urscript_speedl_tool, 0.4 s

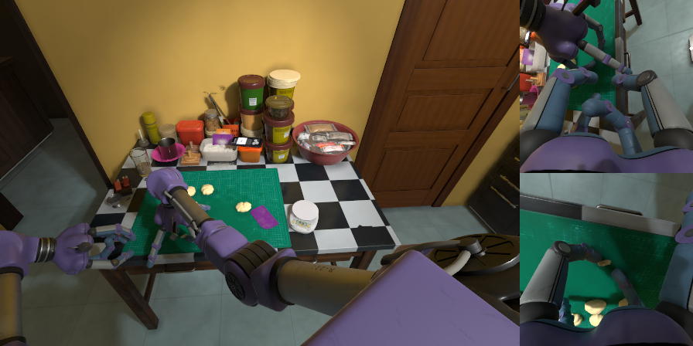R -285 768 547, -1 100 1, -85 -1 52, 35, tips 0 -25 169, 144 0 159, 0 29 169, -143 0 160. L -416 671 435, 61 64 46, 60 0 -80, 36, tips 0 27 179, 35 0 179, 0 -28 179, 26 0 114. Camera 779, 0 65 76, 100 0 0

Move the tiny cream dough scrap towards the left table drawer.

speedl(in_tool([-0.002, -0.001, -0.005, 0.00, 0.00, 0.00]), a=5) # right
rq_move(142) # right
set_thumb([0.000, -0.030, -0.013]) # right
set_index([0.000, 0.000, 0.000]) # right
set_middle([0.000, 0.029, 0.004]) # right
set_ring([-0.010, 0.000, -0.008]) # right
speedl(in_tool([0.006, 0.000, 0.017, 0.00, 0.00, 0.00]), a=5) # left
rq_move(208) # left
set_thumb([0.000, 0.000, 0.000]) # left
set_index([0.000, 0.000, 0.000]) # left
set_middle([0.000, 0.000, 0.000]) # left
set_ring([0.000, 0.000, 0.000]) # left
